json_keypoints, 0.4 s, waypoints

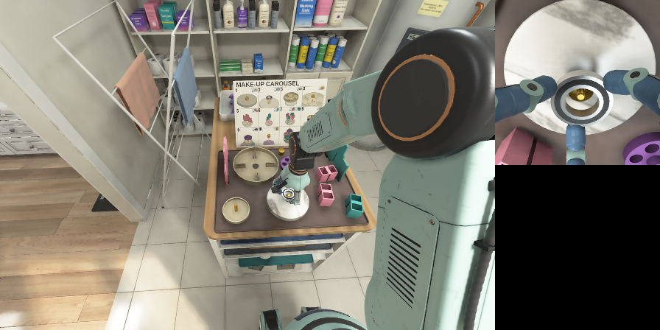R 416 31 921, 1 0 -100, 100 9 1, 46, tips 0 -28 145, 29 15 146, -29 15 146. Base. Camera 49 205 1533, 64 -4 -76, -6 -100 0
{"arm": {"points": [414.7, 30.2, 1041.4, 383.2, 27.7, 921.0, 449.1, 33.6, 921.8], "thumb": [0.0, -27.6, 145.0], "index": [29.4, 15.1, 146.0], "middle": [-29.1, 14.8, 146.0]}, "base": [0.0, 0.0, 0.000]}

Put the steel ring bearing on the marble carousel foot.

{"arm": {"points": [417.9, 24.8, 1026.9, 392.7, 24.0, 906.8, 444.0, 28.6, 907.1], "thumb": [0.0, -24.5, 143.9], "index": [19.5, 11.5, 143.1], "middle": [-19.3, 11.4, 143.1]}}
